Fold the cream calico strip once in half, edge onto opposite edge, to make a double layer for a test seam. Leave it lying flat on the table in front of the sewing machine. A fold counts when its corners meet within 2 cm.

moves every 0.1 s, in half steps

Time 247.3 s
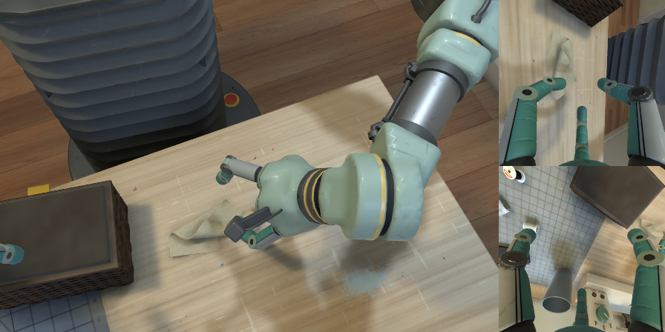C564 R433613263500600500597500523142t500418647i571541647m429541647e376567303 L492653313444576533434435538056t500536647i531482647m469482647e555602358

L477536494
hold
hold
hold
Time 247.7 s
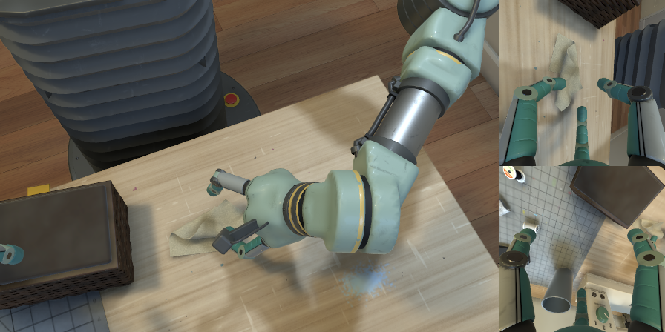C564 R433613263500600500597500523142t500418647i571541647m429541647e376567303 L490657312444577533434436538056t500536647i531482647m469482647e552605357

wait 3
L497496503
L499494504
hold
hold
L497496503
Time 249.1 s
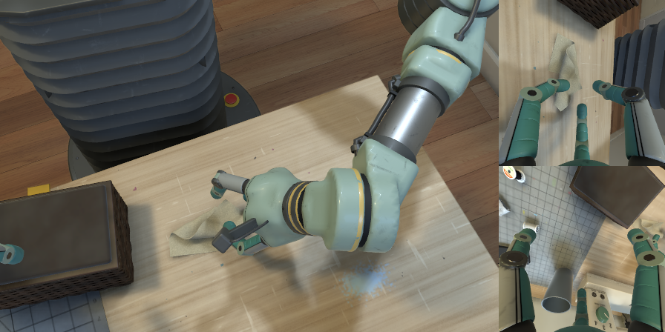C564 R433613263500600500597500523142t500418647i571541647m429541647e376567303 L490658312444577533434436538038t500525647i524486647m476486647e553605357

L499512502t500496500i495502500m505502500
L499512502t500496499i497502499m503502499
L499512502t500489496i490506495m510506495
L499512502t500499500i499501500m501501500
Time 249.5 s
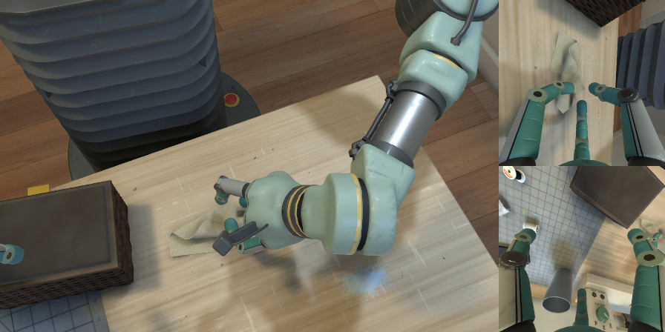C564 R433613263500600500597500523142t500418647i571541647m429541647e376567303 L490660312444577533434436538023t500519646i517490645m483490645e552606357

L499512502t500503501
L499512502
L499512502
L499512502
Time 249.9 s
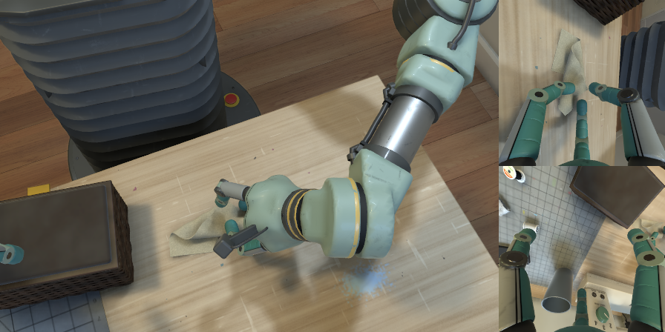C564 R433613263500600500597500523142t500418647i571541647m429541647e376567303 L490662312444577533434436538026t500521647i518490646m482490646e552607357

L499510502
L499512502
L499512502
L499512502
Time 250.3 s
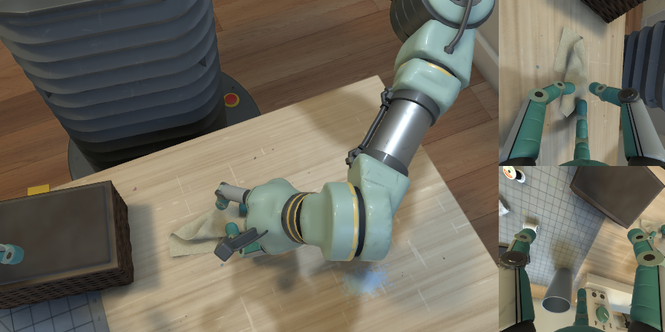C564 R433613263500600500597500523142t500418647i571541647m429541647e376567303 L490665312444576533434436538026t500521647i518490646m482490646e551608357

L499512502
L499512502
L497514503
L499498502i501498501
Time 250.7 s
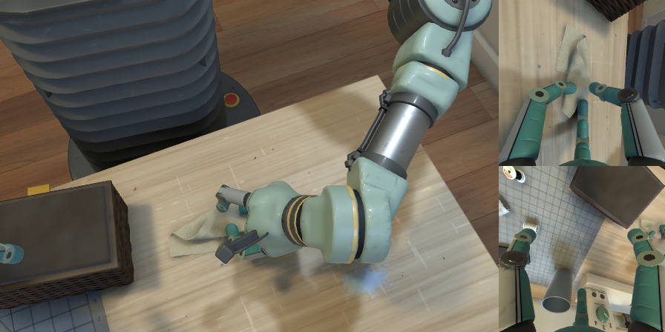C564 R433613263500600500597500523142t500418647i571541647m429541647e376567303 L490666312444577532434436539024t500521647i517492645m482492646e551609357

L497496503i502496502m499497501
Li502495502m499495502
Li502495502
Li503495502m499496501
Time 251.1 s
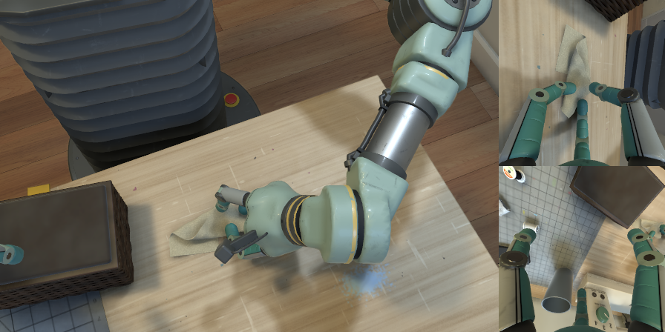C564 R433613263500600500597500523142t500418647i571541647m429541647e376567303 L490666312444576533434436539025t500521647i517491646m482490646e551609357

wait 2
L500502503m498497501
L500508503i504495501
L500512503
L500514503t500499500i502496502m499497501
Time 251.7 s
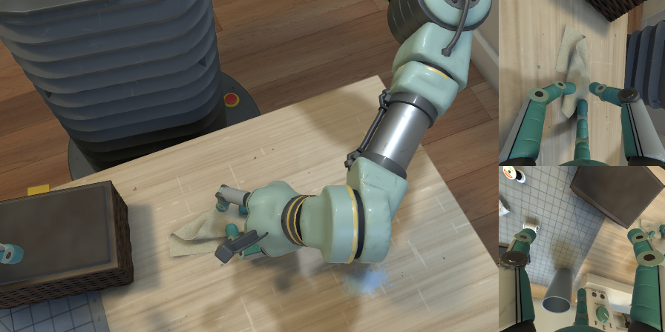C564 R433613263500600500597500523142t500418647i571541647m429541647e376567303 L490666312444576532434435539024t500521647i517491645m482491646e551609357

L499514504t500498499i498499500m502500500
L499514504t500492497i491503497m509503497
L499514504t500498499i499498500m502498500
Lt500492497i492502497m509502497
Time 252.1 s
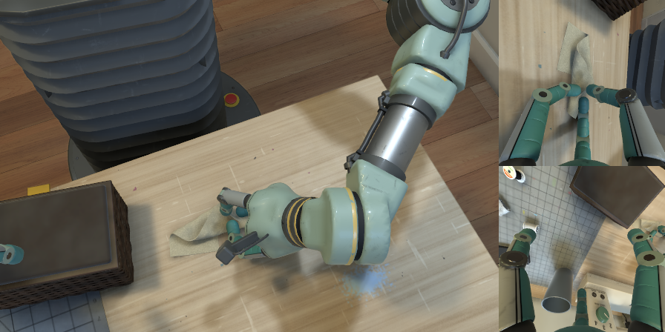C564 R433613263500600500597500523142t500418647i571541647m429541647e376567303 L490667312444576532434436539012t500516645i512496643m488496643e550610357

L500508503t500500502i502496504m498496503
L500508503t500498500i498498501m503498500
Lt500493497i491501497m509502496
Lt500500501i502495502m498495502
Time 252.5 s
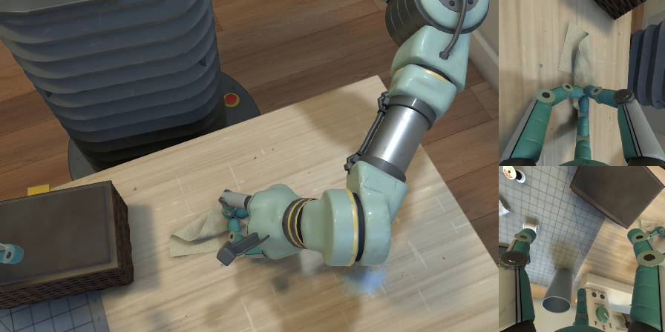C564 R433613263500600500597500523142t500418647i571541647m429541647e376567303 L490668312444577532434436539002t500511643i508499641m492499642e550610356

Lt500494498i493500498m507501498
Lt500487493i485505491m516506491
Lt500482489i479508486m521509486
Lt500484491i481507488m519508488
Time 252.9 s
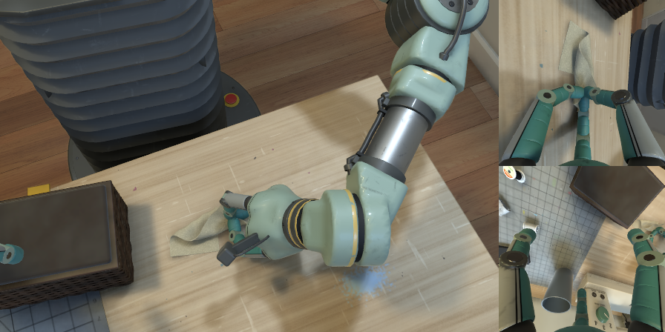C564 R433613263500600500597500523142t500418647i571541647m429541647e376567303 L490668311444576532434436539000t500510644i507500641m493499642e550610356

Lt500483490i480508487m520508487
Lm520508486
Li479508486m521509486
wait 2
L499490504t500482489m521509485
L499478504
L501464506
L502454507
